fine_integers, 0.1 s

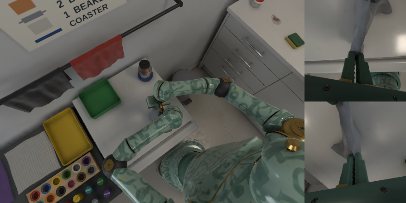R 475 48 975, 1 16 -99, 36 92 15, 2. L 380 84 976, 9 14 -99, -36 -92 -17, 5. Base. Camera 300 198 1795, 25 -18 -95, -57 -82 0
47498,4838,97454,-5680,-30630,-2477,210,37974,8427,97650,-29299,5535,-883,494,0,0,0

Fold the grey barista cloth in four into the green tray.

48484,4264,97489,-7291,-30460,-3380,4,39264,8816,97689,-28445,6943,-1236,574,3,-6,0
